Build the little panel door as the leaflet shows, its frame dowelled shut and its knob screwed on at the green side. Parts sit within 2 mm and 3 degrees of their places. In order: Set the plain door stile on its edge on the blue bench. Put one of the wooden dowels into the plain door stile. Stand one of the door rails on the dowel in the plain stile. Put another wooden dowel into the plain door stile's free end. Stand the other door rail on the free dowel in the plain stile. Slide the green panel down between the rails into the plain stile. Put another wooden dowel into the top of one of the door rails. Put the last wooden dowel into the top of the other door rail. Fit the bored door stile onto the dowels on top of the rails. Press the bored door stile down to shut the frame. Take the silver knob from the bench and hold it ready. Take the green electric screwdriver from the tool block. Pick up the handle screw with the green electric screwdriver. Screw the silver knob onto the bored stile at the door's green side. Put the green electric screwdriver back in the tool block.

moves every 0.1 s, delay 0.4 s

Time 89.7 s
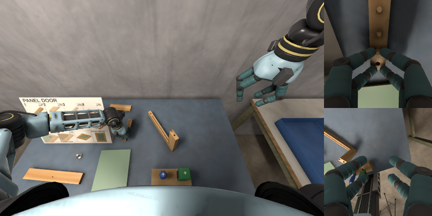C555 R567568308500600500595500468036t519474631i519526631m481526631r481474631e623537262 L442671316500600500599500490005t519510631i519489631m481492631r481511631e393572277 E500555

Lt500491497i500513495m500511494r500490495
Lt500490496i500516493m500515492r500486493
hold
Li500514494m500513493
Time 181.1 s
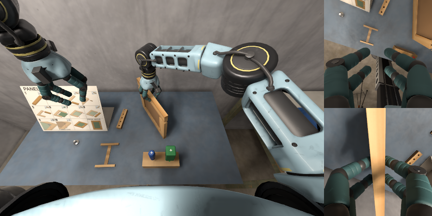C555 R485614347498600499414498449013t518485629i519514630m481515630r481486630e547543304 L433568307500600500593500536021t519517631i519480631m481481631r481520631e380540260 E500555

Lt500495500i500505500m500505500r500495500
Lt500495500i500505500m500505500r500495500
Lt500496500i500505500m500505500r500495500
Li500505500m500505500r500495500
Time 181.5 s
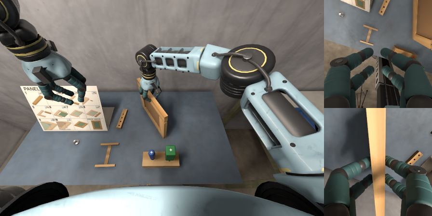C555 R485615348497600499414498449013t518486629i519515630m481516630r481487630e547543304 L433568307500600500593500536009t518511631i519485631m481486631r481514631e380540261 E500555

R501499498t500522489i500466479m500465479r500532480 Lt500499500m500502500r500497500
R501499498t500509496i500484493m500484493r500515493 Lt500493497i500511495m500509496r500491496
R502498498t500499500i500501500m500501500r500499500 Lt500495498i500507497m500507497r500494497
Rt500497500i500503500m500503500r500497500 Li500506497m500505498r500495498
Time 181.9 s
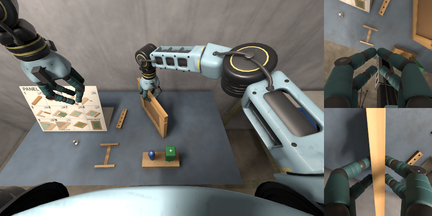C555 R485615347497600499414497449013t518485629i519515630m481516630r481486630e547543303 L433568307500600500593500536000t518505631i519491631m481492631r481509631e380540259 E500555

R502497498t500496500i500504500m500504500r500496500 Lr500496498
R501490498t500493501i500507500m500506500r500493501 Lm500505498
R501482498r500493501
R501475498 Lt500497498i500505497
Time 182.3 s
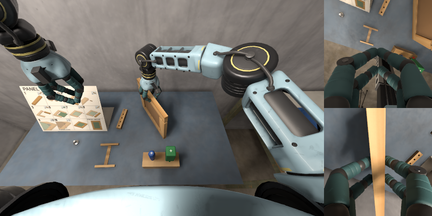C555 R485615346498600499414497449015t518484630i519516631m481517631r481485630e548542303 L433568306500600500593500536000t518505631i519493631m481494631r481506631e380540259 E500555

R502472498 Lr500496498
R502478498 Li500505498m500504498
R501486499 Li500505498
hold
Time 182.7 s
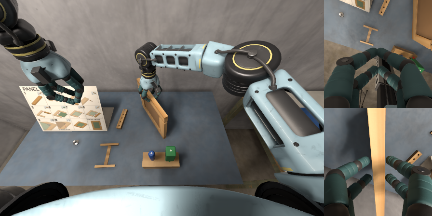C555 R485613346497600499414497449028t518478630i519522631m481522631r481479631e548541303 L433568306500600500593500536000t518504631i519492631m481494631r481506631e380540259 E500555

Lt500498499
hold
hold
hold
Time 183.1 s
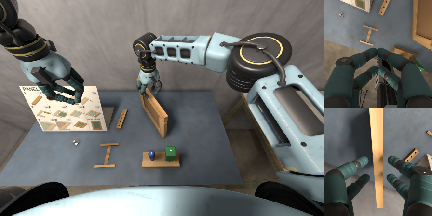C555 R485605346497600499414498449031t518476631i519524631m481524631r481477631e549538303 L433568306500600500593500536000t518504631i519492631m481494631r481507631e380540259 E500555

Li500504498
Lr500497498
hold
R501500498
hold
Lt500498499
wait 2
R504498496500487500500t500504500i500495500m500495500r500505500 L508505511500499500500
R506495492500473500500 L516512524500498500500
R508492488501456500500 L525520541500496500500
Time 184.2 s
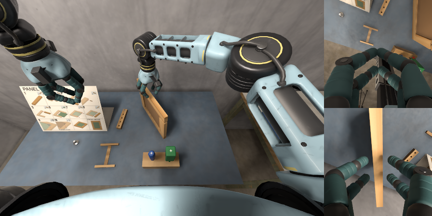C555 R485605346498600499414498449031t518476631i519524631m481524631r481477631e549538302 L433568306500600500593500536000t518505631i519492631m481494631r481507630e380540259 E500555

R510490486501445500500t500504500i500496500m500495500r500505500 L533526552500495500500m500503498
R511490484502438500500t500504500i500496500m500495500r500505500 L537530559501495500500
R512490482501435500500t500504500i500496500r500505500 L538531562501494500500t500498499
R512491480501433500500t500504500i500496500m500495500r500505500 L538532563502494500500e543504548
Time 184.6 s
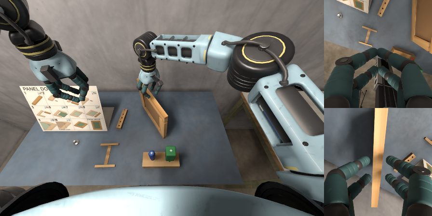C555 R486604345498600499423498436024t518480631i519520631m481520631r481480631e550537303 L436570311500600499593500537000t518505631i519492631m481494631r481507630e381540262 E500555

R512493479501432500500t500504500i500496500m500495500r500505500 L538532563502494500500e547503545
R512495479501432500500t500504500i500496500r500505500 L539532563502494500500
R513497480501432500500t500504500i500496500m500495500r500505500 L539532564502494500500i500503498
R513498480501432500500t500504500i500496500m500495500r500505500 L539532564502494500500
